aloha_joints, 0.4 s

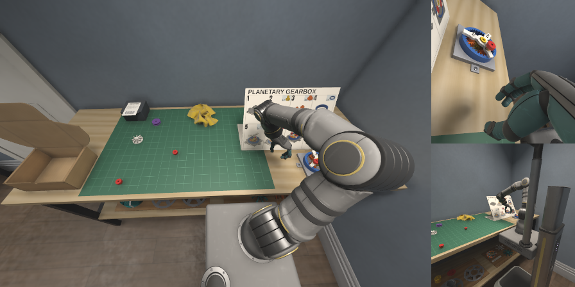R joints -110 -20 -108 116 -46 89 146, 352 -127 96, 0 0 -100, -60 -80 0, 33, tips 12 16 104, 20 62 105, 5 62 105. Torso joints 451. Base. Camera 14 156 616, 61 -2 -79, -4 -100 0
[-1.922, -0.352, -1.892, 2.020, -0.796, 1.559, 2.547, 0.41, 0.012, 0.016, 0.104, 0.020, 0.062, 0.105, 0.005, 0.062, 0.105, 0.451, 0.000, 0.000, 0.000]

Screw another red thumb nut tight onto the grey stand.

[-1.812, -0.220, -1.395, 2.231, -0.832, 1.352, 2.309, 0.41, 0.012, 0.016, 0.104, 0.020, 0.062, 0.105, 0.005, 0.062, 0.105, 0.452, 0.000, 0.000, 0.000]
